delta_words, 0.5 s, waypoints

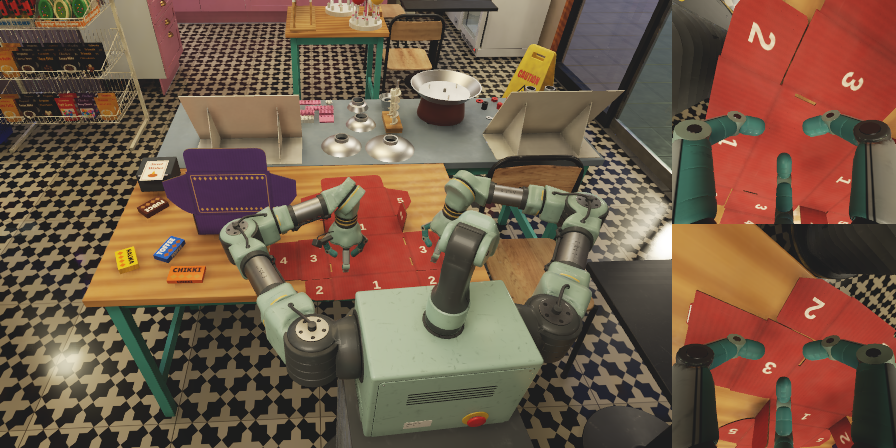R 302 931 903, -14 99 -1, -98 -14 -12, 46, tips 0 -31 133, 26 15 132, -27 15 133. L 34 935 875, 0 100 1, -89 -1 46, 46, tips 0 31 132, 27 -16 133, -27 -15 133. Base. Camera 985, 1 67 74, 100 -1 0

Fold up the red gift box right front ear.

R right 4 down 42 near 37 tipaway 0 open 1t500500501i500500500m500500500 L right 2 down 57 near 29 ccw 4 open 1t500499500i500500500m500500500 B500500500
